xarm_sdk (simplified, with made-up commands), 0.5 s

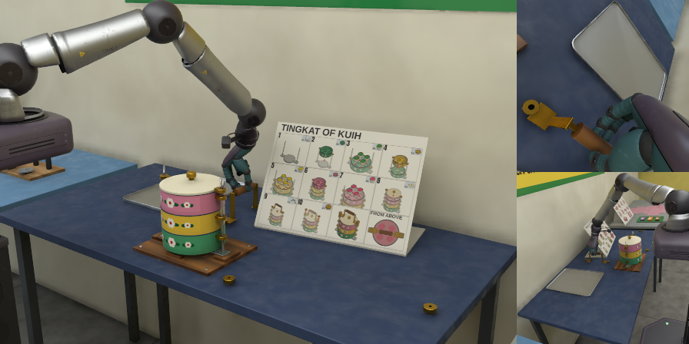R 623 -188 85, 20 -25 -95, 3 97 -25, 17, tips 15 30 124, 24 61 126, 7 62 125, -10 40 62, -21 39 56. Base. Camera -694 -1255 659, 76 58 -30, 61 -79 -1
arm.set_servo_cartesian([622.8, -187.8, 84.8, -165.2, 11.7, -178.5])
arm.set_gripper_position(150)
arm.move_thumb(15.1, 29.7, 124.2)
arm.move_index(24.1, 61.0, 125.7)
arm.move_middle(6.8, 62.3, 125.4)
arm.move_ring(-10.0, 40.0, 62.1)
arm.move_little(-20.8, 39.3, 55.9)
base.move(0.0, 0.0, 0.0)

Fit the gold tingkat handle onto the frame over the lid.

arm.set_servo_cartesian([622.5, -187.3, 209.1, -165.2, 11.8, -178.6])
arm.set_gripper_position(19)
arm.move_thumb(16.3, 46.5, 119.4)
arm.move_index(22.5, 51.7, 122.7)
arm.move_middle(5.9, 54.3, 122.2)
arm.move_ring(-9.9, 40.5, 57.8)
arm.move_little(-20.8, 39.5, 52.9)
base.move(0.0, 0.1, 0.0)
